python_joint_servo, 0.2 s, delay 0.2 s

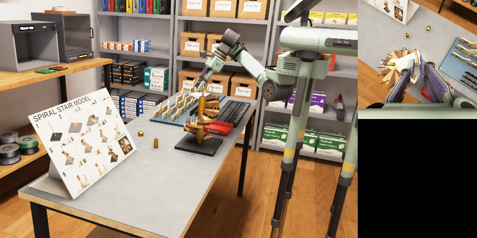R joints 36 109 -52 133 -77 89 66, 519 247 268, 38 33 -86, 65 -76 -1, 12. Torso joints 608. Base. Camera -67 1512 604, 45 -83 -34, -87 -49 4
arm.servo_j([0.628, 1.907, -0.902, 2.328, -1.338, 1.552, 1.146])
arm.gripper.move(0.012)
torso.move(0.608)
base.move(0.000, 0.000, 0.000)

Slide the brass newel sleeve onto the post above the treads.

arm.servo_j([0.637, 1.925, -0.790, 2.279, -1.246, 1.616, 1.100])
arm.gripper.move(0.036)
